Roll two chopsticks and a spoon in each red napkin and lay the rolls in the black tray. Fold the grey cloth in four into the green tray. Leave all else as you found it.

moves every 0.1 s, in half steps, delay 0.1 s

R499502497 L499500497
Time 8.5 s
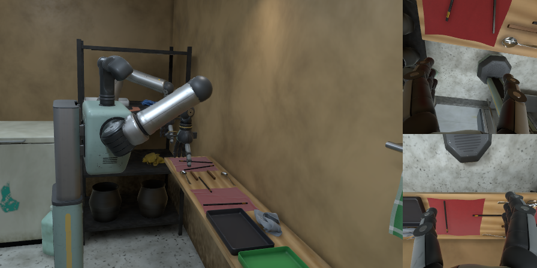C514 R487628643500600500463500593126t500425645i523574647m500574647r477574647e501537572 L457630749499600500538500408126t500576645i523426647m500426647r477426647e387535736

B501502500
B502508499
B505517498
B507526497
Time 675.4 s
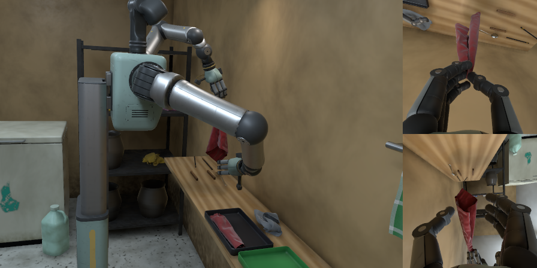C514 R540626614471534589405500469059t500461645i523538646m500538646r477538647e540554489 L525554665536591520454499589000t500504642i523495645m500489647r477495645e447475700

L498500499500470500500
L498502499500470500500e525478470
L498502499502470501500e521468461
L499500497503470499500e515466459
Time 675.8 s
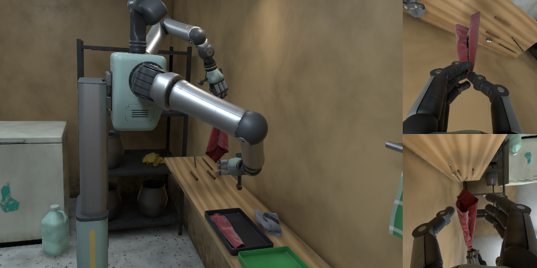C514 R540626614471534589405500469059t500461645i523538646m500538646r477538647e540554489 L525554665530591527435499576000t500504642i523495645m500489647r477495645e452469693

L497500496501472498500
L497502496499472497500
L498502499499472497500e519486474
L499502502500472500500e514478465
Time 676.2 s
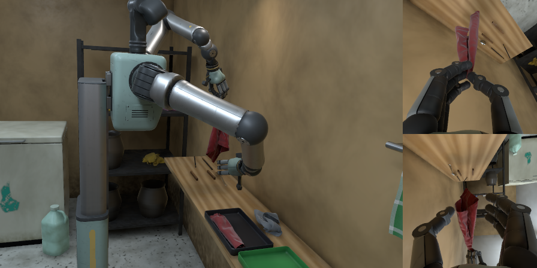C514 R540626614471534589405500469059t500461645i523538646m500538646r477538647e540554489 L525554665525591534420500560000t500504642i523495645m500489647r477495645e456465687

L498500499500470500500e512476461
L499500497498470499500
L499500497498470499500e518492475
L498502499497470501500
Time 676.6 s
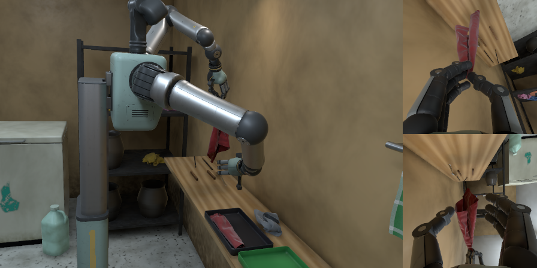C514 R540626614471534589405500469059t500461645i523538646m500538646r477538647e540554489 L526554665517591538408500540000t500504642i523495645m500489647r477495645e460462680

L497502501499470502500e517488468
L499502502502472501500e513482459
L498500499502474501500
L497500496500476500500
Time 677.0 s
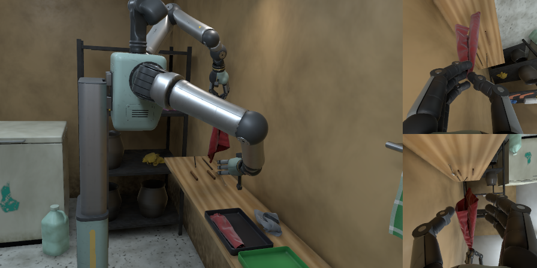C514 R540626614471534589405500469059t500461645i523538646m500538646r477538647e540554489 L526554665507591541402500518000t500504642i523495645m500489647r477495645e464460673

L498502499500480500500
L499502502502484501500
L497502501502490501500
hold
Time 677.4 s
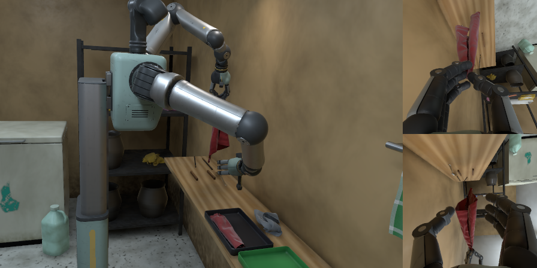C514 R540626614471534589405500469059t500461645i523538646m500538646r477538647e540554489 L526554665501591542400499504000t500504642i523495645m500489647r477495645e467460671

hold
hold
hold
hold
